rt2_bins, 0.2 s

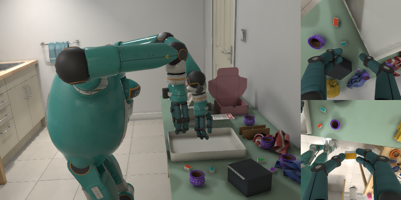R 338 -402 301, 0 -1 -100, 21 -98 0, 25, tips 0 -22 145, 12 20 146, -12 20 146. L 472 -157 160, 17 -4 -99, 53 84 5, 41, tips 0 30 146, 12 -28 147, -12 -28 147. Base. Camera 279 -1230 660, -3 95 -30, 100 1 -7

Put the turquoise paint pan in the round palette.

0 128 128 128 128 128 128 235 128 128 128 128 128 128 128 128 128 129 107 94 120 128 159 173 128 128 128 128 128 128 128 128 128 128 128 128
